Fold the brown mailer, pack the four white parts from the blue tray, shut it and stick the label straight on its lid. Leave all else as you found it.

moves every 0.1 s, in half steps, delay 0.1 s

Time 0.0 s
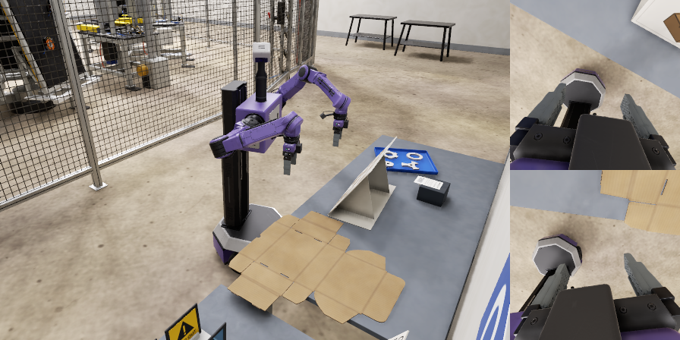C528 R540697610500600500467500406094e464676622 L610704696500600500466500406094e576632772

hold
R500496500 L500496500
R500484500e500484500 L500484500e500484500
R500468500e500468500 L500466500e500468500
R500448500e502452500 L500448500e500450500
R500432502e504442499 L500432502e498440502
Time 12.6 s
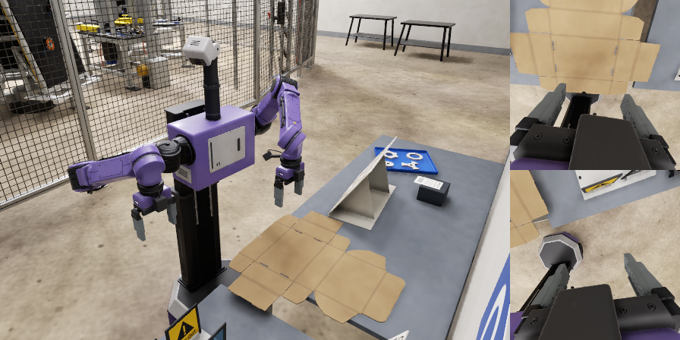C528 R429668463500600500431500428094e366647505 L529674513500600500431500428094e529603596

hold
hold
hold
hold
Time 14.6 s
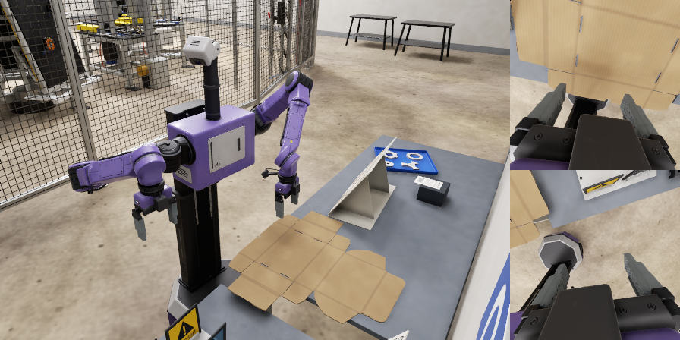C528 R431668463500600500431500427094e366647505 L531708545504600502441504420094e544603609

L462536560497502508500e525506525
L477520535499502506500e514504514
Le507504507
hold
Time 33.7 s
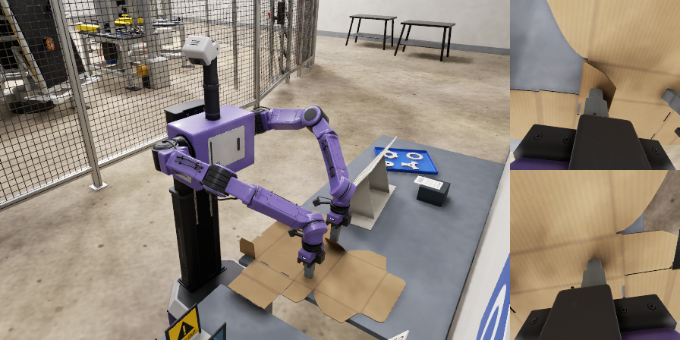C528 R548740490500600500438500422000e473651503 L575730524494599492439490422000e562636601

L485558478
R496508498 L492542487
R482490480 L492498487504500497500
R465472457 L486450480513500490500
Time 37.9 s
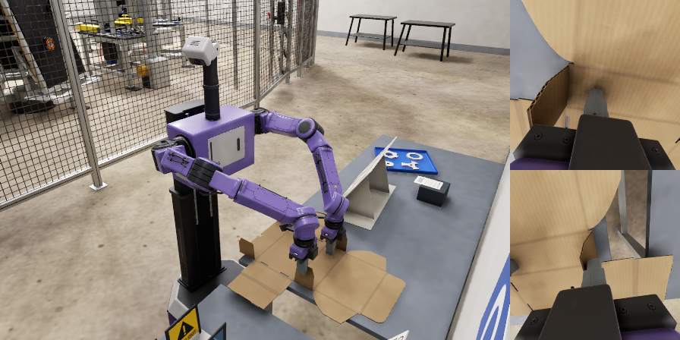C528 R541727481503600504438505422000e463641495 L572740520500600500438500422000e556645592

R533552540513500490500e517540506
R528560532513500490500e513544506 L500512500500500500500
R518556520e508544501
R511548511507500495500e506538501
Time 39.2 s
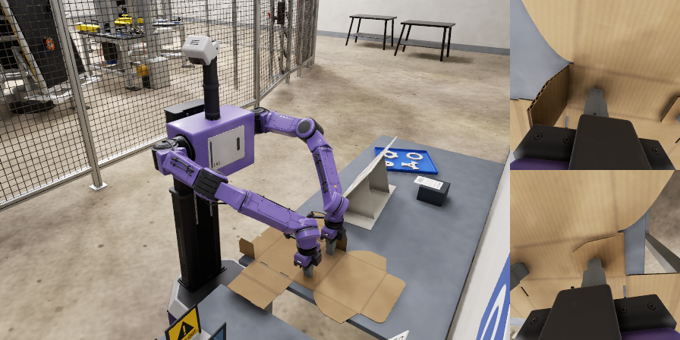C528 R548738490511599513439517423000e466651497 L572740520500600500438500422000e556645592

R458404448484500514500 L495358507
R452402448484500512500 L484368532
R450408447487500510500 L472390559
R442418464491500509500 L460426590
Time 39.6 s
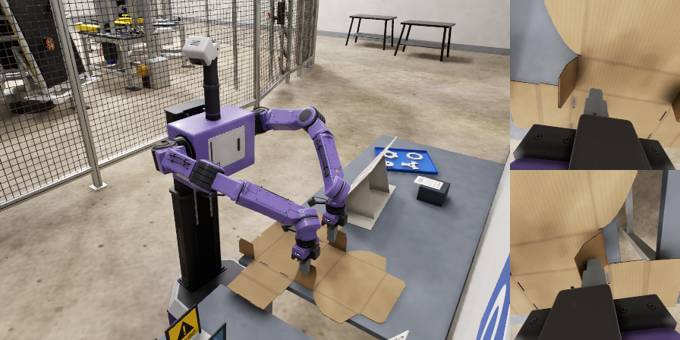C528 R542726482504600505438507422000e463641496 L572722521501600500438500422000e557633596

R437428492493500507500e442436483 L449454615e518408597
R433448532e438438484 L445474632e517420605
R435470566e441442488 L446486640e514432609
R438488589e450448496 L462498642e512446608
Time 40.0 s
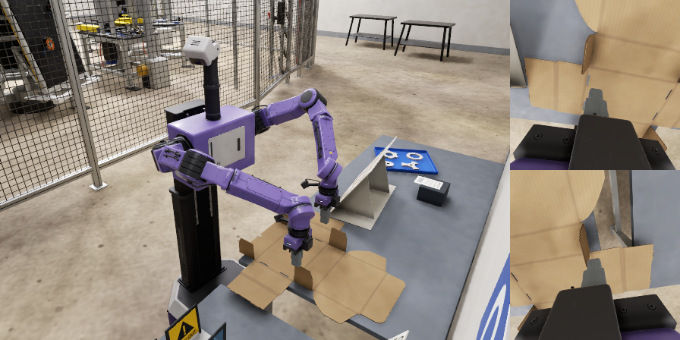C528 R534715479501600501438501422000e455631493 L566712535501600499438500422000e559618610

R441500599e458452501 L484512645e514462611
R443508602e465460504 L506522644e518478613
R443518602e473466505 L520530644e520492613
R445524602e483472508 L530534643e519502617
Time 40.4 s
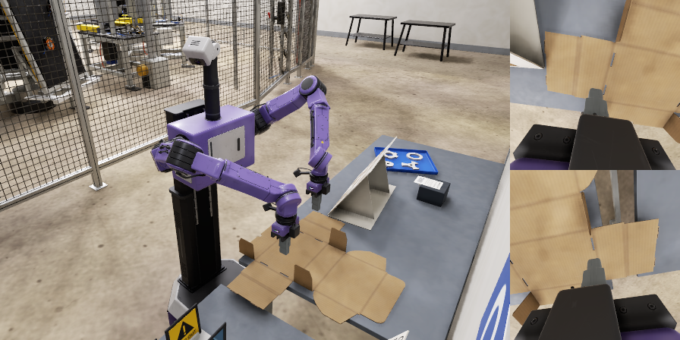C528 R525714492501600500438500422000e448624493 L562713556501600499438500422000e561611626

R445532602e491476509 L534536643e515508619
R445538600e499480510 L536536642e511516622
R448544594e507486511 L535540637e507522618
R458560577e521500509 L529560619e511532592
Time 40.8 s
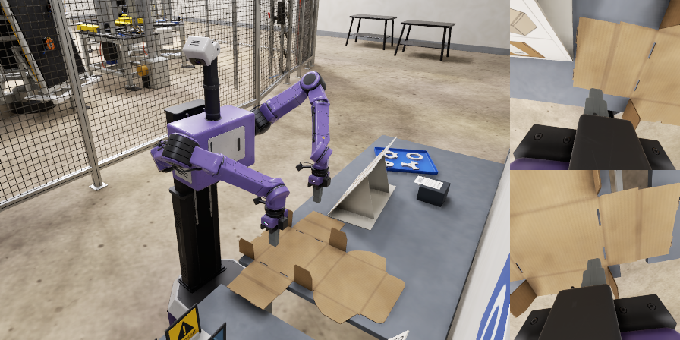C528 R517718508500600500438500422000e446619494 L567718577500600499438500422000e564611644

R469574557e531514506 L522578596e515538556
R480564534e528520504 L512570562
R490542517e518516500 L508546533
hold
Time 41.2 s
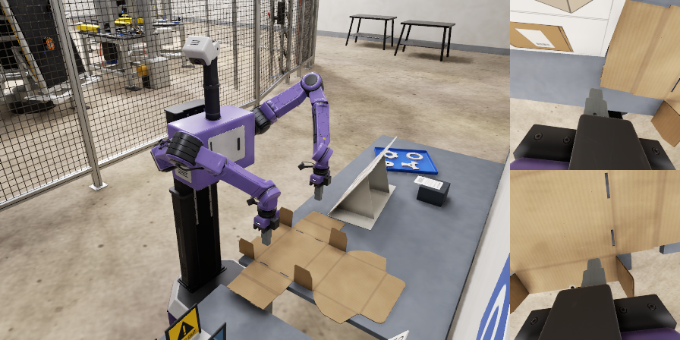C528 R511727518500600500438500422000e450620495 L571727593500600499438500422000e566617656

hold
hold
hold
R500528498 L500528500
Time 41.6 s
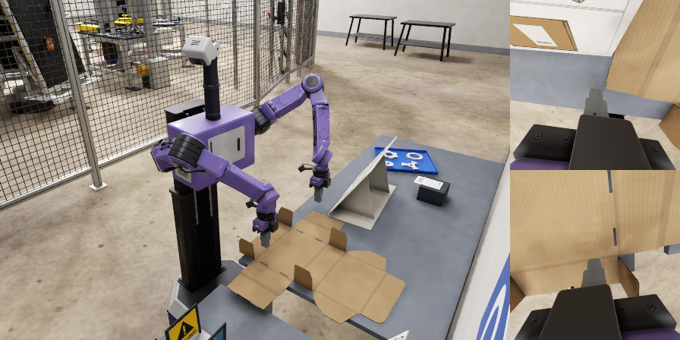C528 R510730519500600500438500422000e450621495 L571730595500600500438500422000e566617656

R500554498 L500554498
R500562498 L500564498
R500552498e524530499 L500556498
R500536500e514522498 L497540496
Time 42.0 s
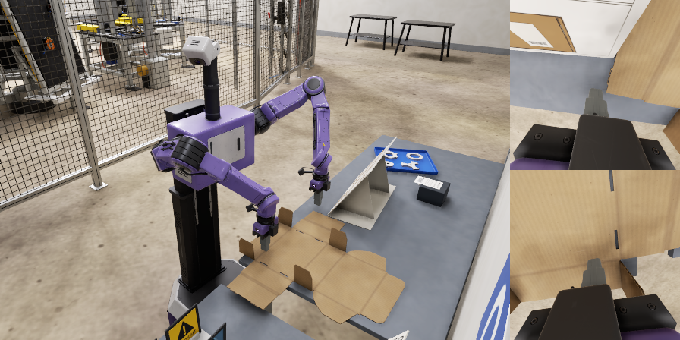C528 R511735518500600500438500422000e453624495 L571735595500600500438500422000e568620652

R498526502e510518497 L493528493
R500518502e508512499 L486518486e509512479
R500516500e508510501 L484510480
Re506506501 L486500482
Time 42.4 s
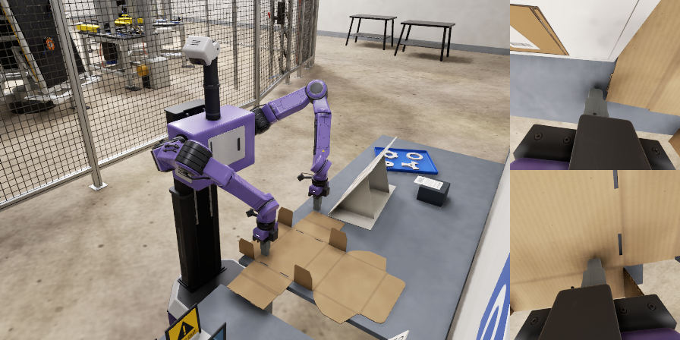C528 R511740518500600500438500422000e455627495 L571741594500600500438500422000e570622648

L490492487
L495482491
L497470492
L493460489
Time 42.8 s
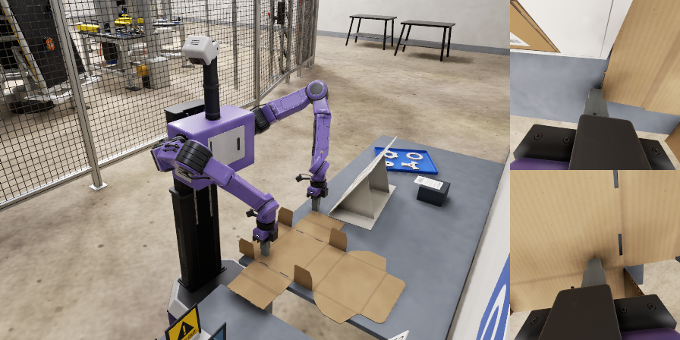C528 R511740518500600500438500422000e455627495 L569740592501600501438501422000e570622647

L490450485
L485442476
L478438469e481472510
L471442460
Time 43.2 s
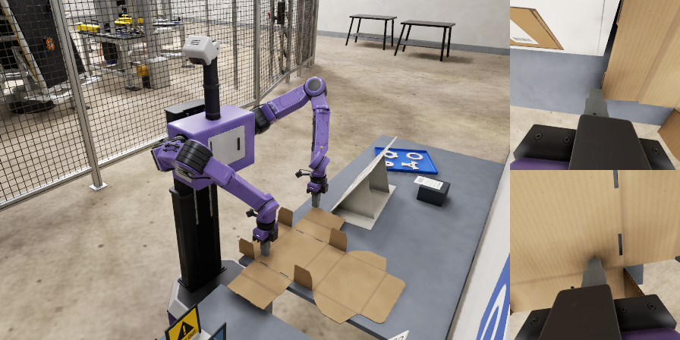C528 R511740518500600500438500422000e455627495 L568733591501600501438501422000e568618648

L466452453
L460468447
L455482438
L445476426493500505500e494488453
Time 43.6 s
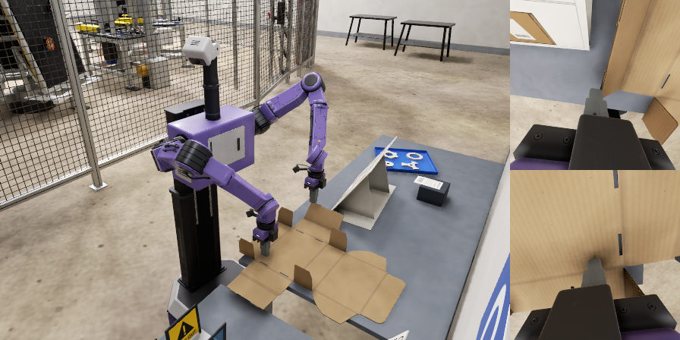C528 R511740518500600500438500422000e455627495 L564725586501600501438501422000e565613647

L436462415491500509500e493488459
L429444408489500511500e488484466
L426438402487500510500e485484458
L419454395487500510500e485488442
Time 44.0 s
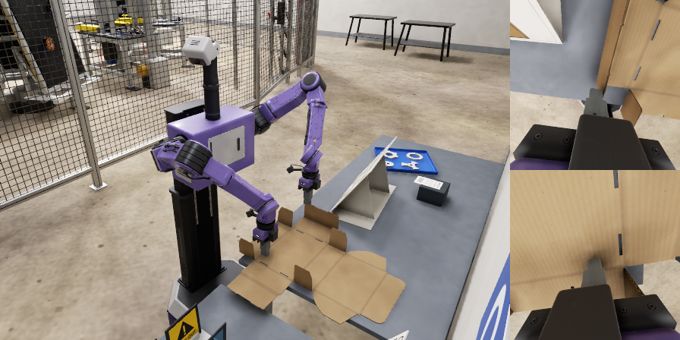C528 R511740518500600500438500422000e455627495 L555720575498600498438497422000e564611639

L415474388487500510500e485496426
L413502388487500510500e487510410
L419522395487500510500
L441526424489500509500
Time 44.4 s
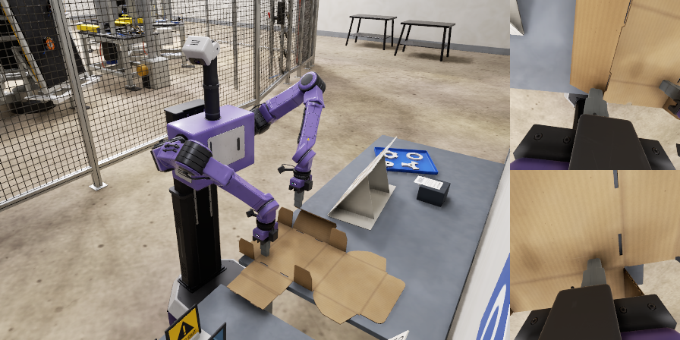C528 R511740518500600500438500422000e455627495 L543714559494599492438490422000e561610629

L465520455
L484510480
hold
hold
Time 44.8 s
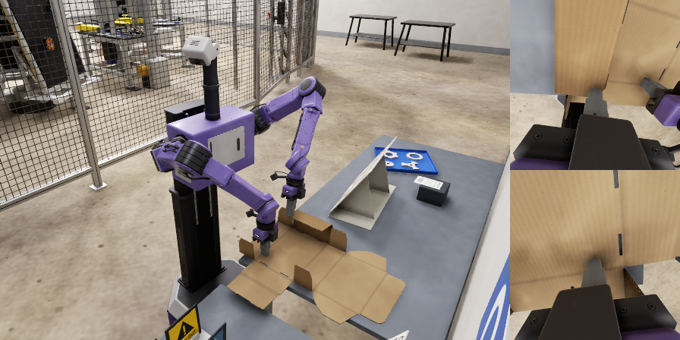C528 R511740518500600500438500422000e455627495 L535717550490599487439484423000e560612620

hold
L521490525504502499500
L542476550509500495500
L561464572513500492500e505476571
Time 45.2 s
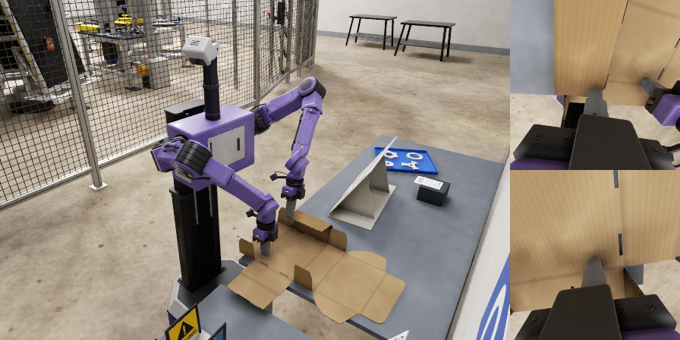C528 R511740518500600500438500422000e455627495 L535717550490599487439484423000e560612621

L567458573513502490510e501476573
L558444534516512486507e493478537
R503506494 L545434479516526484511e485484490
R512482471 L525446433514554486500e491506446
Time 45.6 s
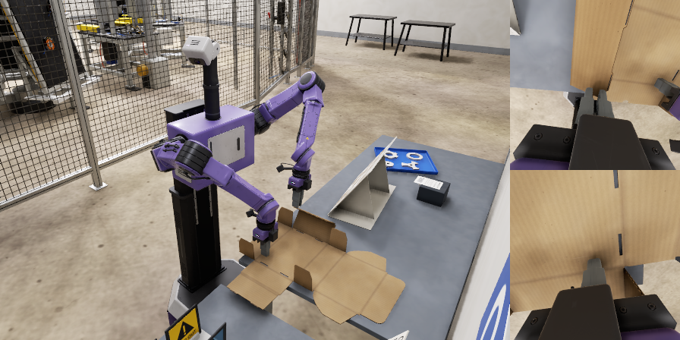C528 R511740518500600500438500422000e455627495 L544711560495600493437491423008e560608631

R520458440 L506466402509582491515e500530421
R519452400500500500500 L491490392505604495500e507550412
R506460374 L484502391502614498516e509562412
R475478362 L477512394500618500500e507570412
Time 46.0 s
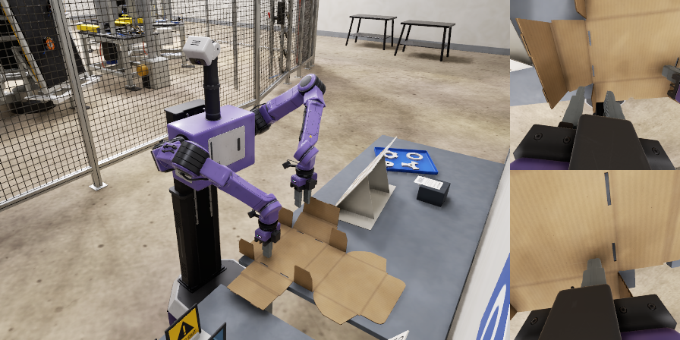C528 R513736512500600500438500422000e452626493 L547705549500600500414500448034e560611622

R447490358 L475524396500618500522e505576414
R425498359 L470552405498616500500e503584416
R417500360 L464582421498612500518e500592421
R413500362 L459608438498604500500e497600427
